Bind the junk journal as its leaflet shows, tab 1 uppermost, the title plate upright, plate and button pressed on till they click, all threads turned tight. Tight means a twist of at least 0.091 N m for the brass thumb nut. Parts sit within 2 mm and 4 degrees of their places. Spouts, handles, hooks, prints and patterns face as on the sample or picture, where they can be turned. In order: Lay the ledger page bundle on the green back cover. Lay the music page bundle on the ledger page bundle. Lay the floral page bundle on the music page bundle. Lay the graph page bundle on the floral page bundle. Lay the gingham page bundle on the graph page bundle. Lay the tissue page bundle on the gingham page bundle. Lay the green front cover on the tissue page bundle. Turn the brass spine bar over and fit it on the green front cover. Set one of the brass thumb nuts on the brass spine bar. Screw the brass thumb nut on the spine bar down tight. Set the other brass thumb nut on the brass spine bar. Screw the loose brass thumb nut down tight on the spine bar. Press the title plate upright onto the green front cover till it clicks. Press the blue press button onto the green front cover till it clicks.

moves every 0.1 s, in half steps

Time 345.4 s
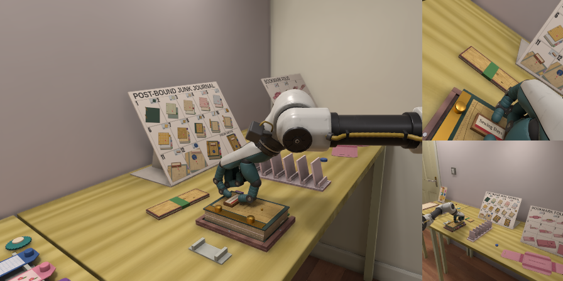C515 R508570389491599495423496564009t517530607i518563609m507546563r490543556l478542551e606521345

Rt500495501i500504500
Rt499492499i499510499m500499503r500499502l500499501
Rt499495499i499507499m500499505r500499504l501497503
R501496498m500500506l501498505
Rm500500506r500499506l501499503
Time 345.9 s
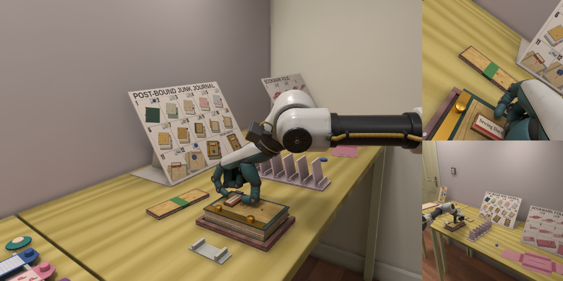C515 R508571389491599495423496564020t517523606i517571608m507545569r490541560l478539555e606521345

R501494498m500499505l500500502
R501492498m500499504r500499505l500500502
R504484499r500500502
R508474503r500500502l501500502
R516462510504506506500
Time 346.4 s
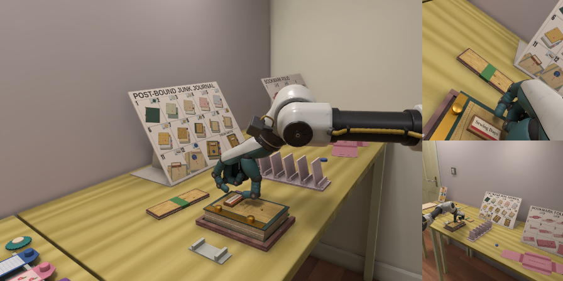C515 R508567389490599495423496564020t517523606i517571608m507544574r490540566l479539558e606521346

R527450520514514513500l501500502
R545444536521520518500
R562444553522524522500
R573450563519524524500
R580460570519524524500
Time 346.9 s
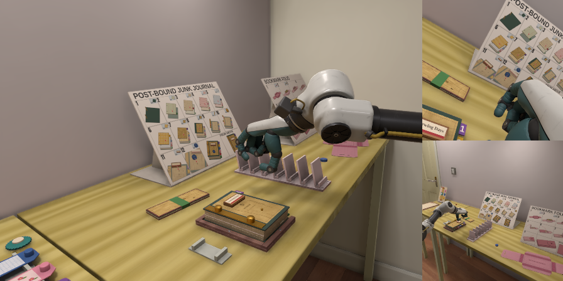C515 R521555402474595515439472574020t517523606i517571608m507544574r490540566l479539559e622527351

R578468573519522524500
R578476573519522524500
R580482574517522525500
R580488574514520526500
R582492577512520525500
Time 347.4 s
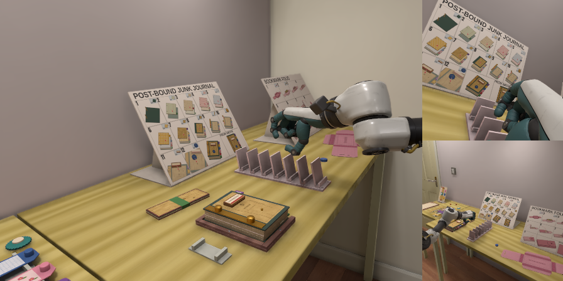C515 R541550423459585534462450578020t517523606i517571608m507544574r490540566l479539559e646524365

R580496576507520522500
R577500577500520513500
R576502579490520505500
R576506581482520496500
R576512581476520490500
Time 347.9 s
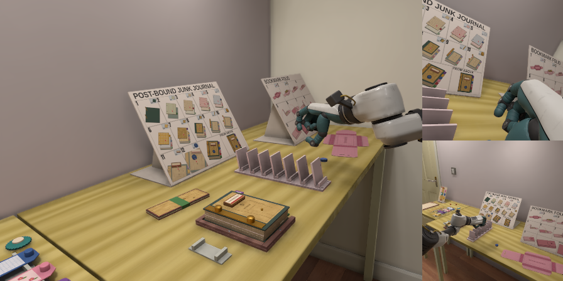C515 R561551443460584536478453586020t517523606i517571608m507544574r490540566l479539559e661511380

R574518580474520485500
R572522580472520482500
R569530576472520482500
R566540573473522480500
R560550567474522478500
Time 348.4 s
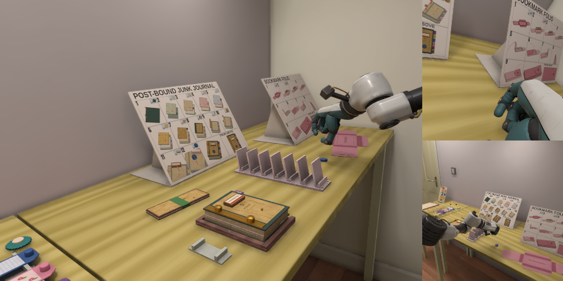C515 R578559461477595521488476596020t517523606i517571608m507544574r490540566l479539559e661498391

R545558554474522478500
R530556536474522476500
R513540517476522477500
R502522505481518481500
R499510497489510488500
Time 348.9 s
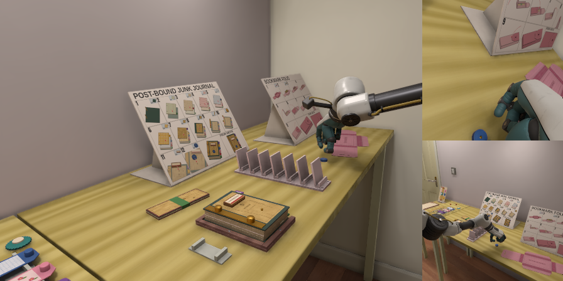C515 R585572470498600501505499600020t517523606i517571608m507544574r490540566l479539559e642506387

R499504496
hold
hold
R501496496500500500500
R501496496
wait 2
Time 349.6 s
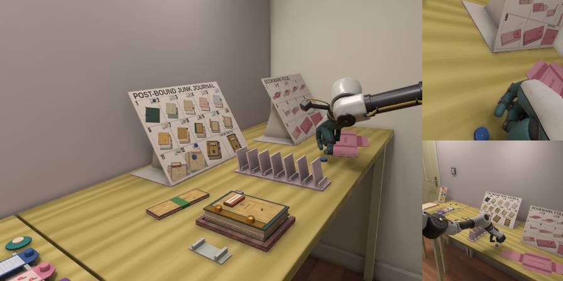C515 R585573469499600500505500600020t517523606i517571608m507544574r490540566l479539559e639506386

hold
R503494499
hold
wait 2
R501506492501502498500
R502518488
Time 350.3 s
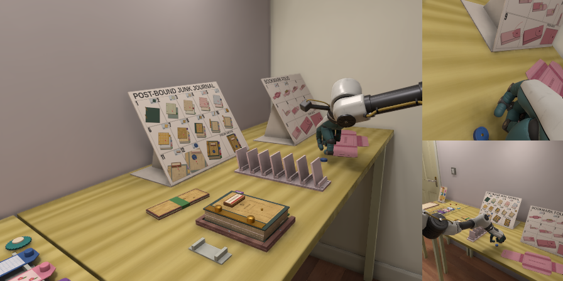C515 R586574469500600500506500600020t517523606i517571608m507544574r490540566l479539559e639506385

R501524490
R501522496500500500500
R501516496
R501510496
hold
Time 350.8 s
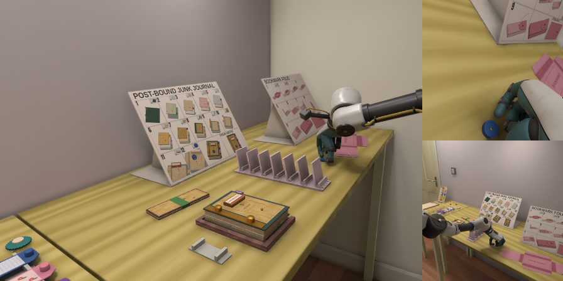C515 R586579469500600500506500600020t517523606i517571608m507544574r490540566l479539559e635508383

R501498496
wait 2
R501496496t501505500i501495500
hold
Ri500495500
Rt500502500i500495500
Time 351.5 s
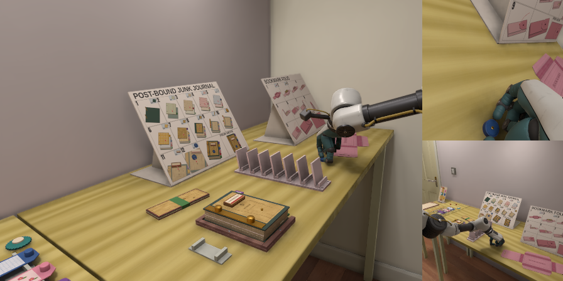C515 R586579468500600500506500600013t517527606i518566608m507544574r490540566l479539559e635509383

Ri500495500
Rt500502500i501495500
Rt500503500i501495500
Rt500500499i500499500
Rt500502498i500497498m500500499r500500499
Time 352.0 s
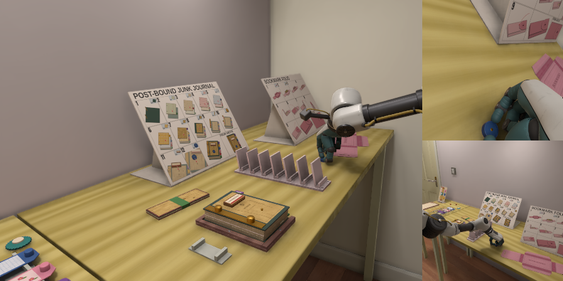C515 R586579468500600500506500600009t517528607i518561609m507544574r490540566l479539559e635508383

Rt500503498m500500497r500500497l500500498
Rt501504499i501496498
Ri501495498m500500497r500500497l500500497
Rm500500497r500500497l500501498
Rr500501498
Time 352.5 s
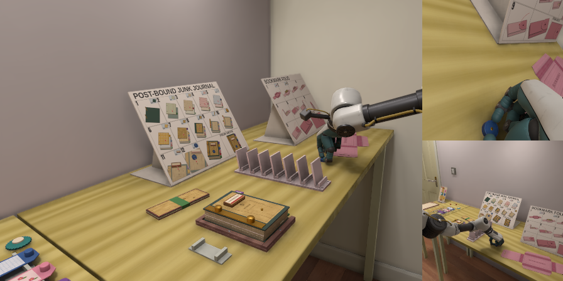C515 R586579468500600500506500600008t518530607i518562608m507544570r490540563l478539556e635508383

hold
R501496498
R499488497
R499478496504500501500
R499464491510496508500
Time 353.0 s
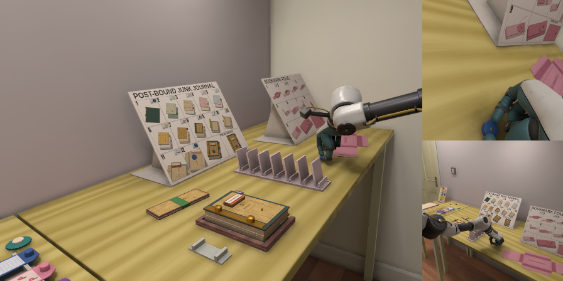C515 R585577468499600502506498600008t518530607i518562608m507544568r490541561l478540556e636508383

R496452482518492517500
R484434465523490520500
R471424448523490520500
R459426433523490519500
R453436427523492519500
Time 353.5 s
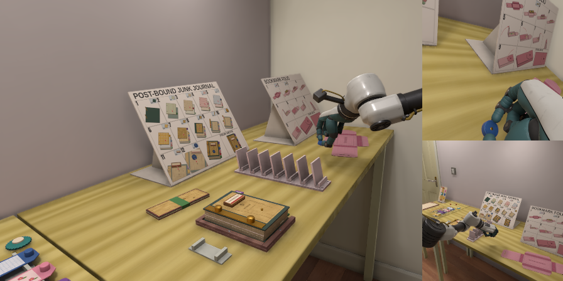C515 R578561458482596520500479598008t518530607i518562608m507544568r490541561l478540556e658503388

R447448420523492519500
R444456417523490519500
R441466412524490517500
R441472412524492517500
R439480413523492514500
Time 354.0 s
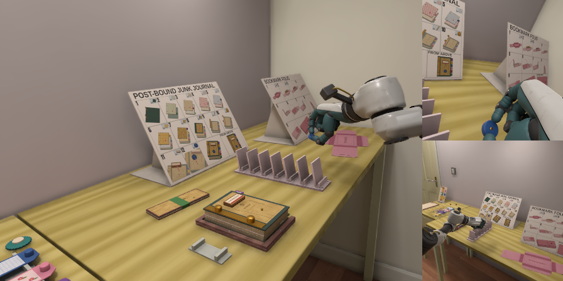C515 R564551437466586538497459591008t518530607i518562608m507544568r490541561l478540556e659513379

R439486412520492511500
R437490413513490506500
R437492413506490500500
R436496415499492491500
R436498415493492485500t499503498r500500499l501500499
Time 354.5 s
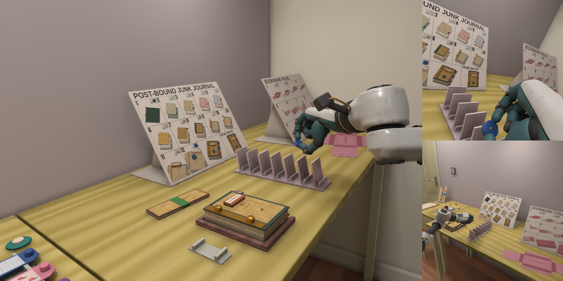C515 R548550416464584541491453588008t518530607i518562608m507544568r490541561l478540556e648528358

R436502417486492480500
R436508417482490479500
R435514418480490478500
R437518419480492478500
R438524422480492478500
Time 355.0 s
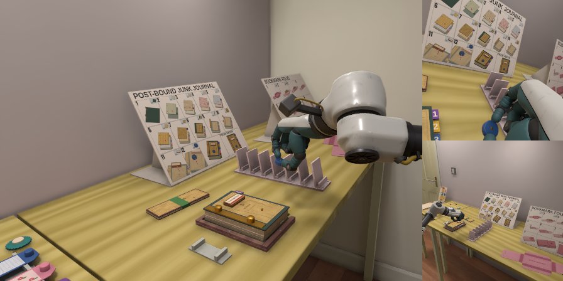C515 R532554394478595524477471593008t518530607i518562608m507544568r490541561l479540555e627531340

R440532422480490478500
R447542431478490478500
R456546443478490478500
R470540464478490478500
R485526482479492480500
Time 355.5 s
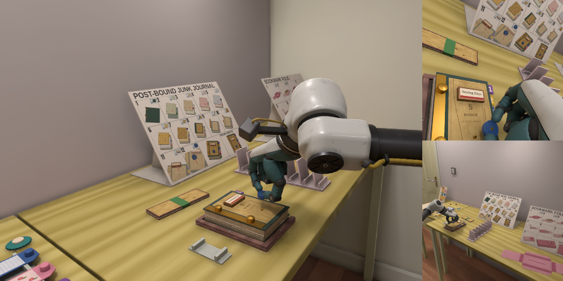C515 R521565380497600505465494594008t518530607i518562608m507544568r490541561l479540555e610526331

R495512496486494487500
R499506497
hold
hold
hold
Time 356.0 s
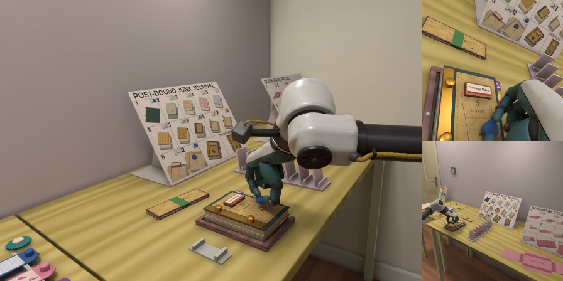C515 R521567380501600500463500593008t518530607i518562608m507544568r490541561l479540555e607524333

R500502494
R501508490499500502500
R501508490
R501504492
R500502494
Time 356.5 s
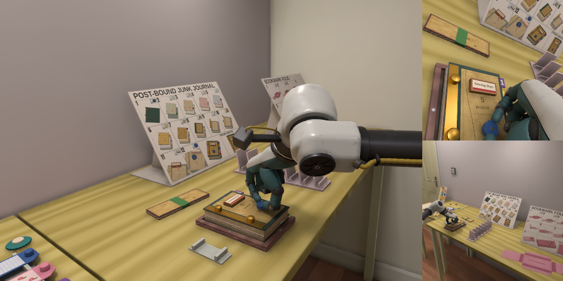C515 R521569378500600500463500593008t518530607i518562608m507544568r490541561l479540555e607525332

R501500496
hold
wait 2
R502498501
hold
R500498500
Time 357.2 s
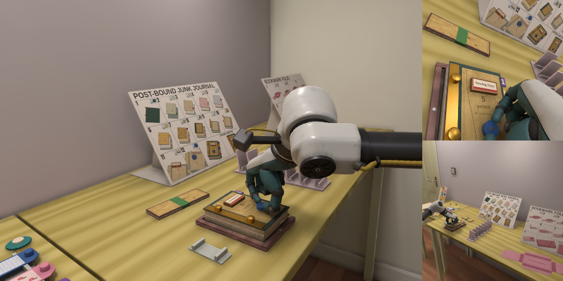C515 R521570378500600500463500593008t518530607i518562608m507544568r490541561l479540555e607525332

R501498498
R501500498
R503502499
hold
hold
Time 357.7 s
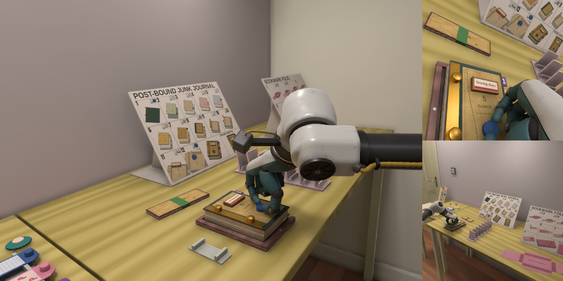C515 R521570378500600500463500593008t518530607i518562608m507544568r490541561l479540555e607525332

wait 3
R501498498
hold
hold
R501502498
R503506499
R503508499
R503510499
R503512499
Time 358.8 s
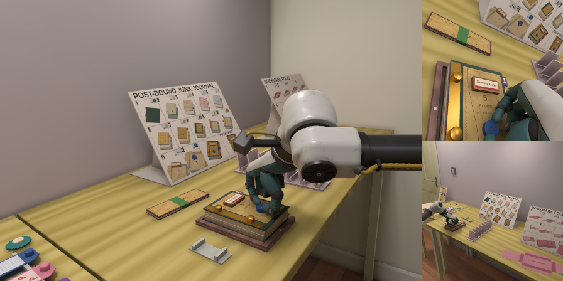C515 R521571378499600500463500593008t518530606i518562608m507544568r490541561l479540555e607525332

hold
R503506499
R503502499
R503498499
R503494499
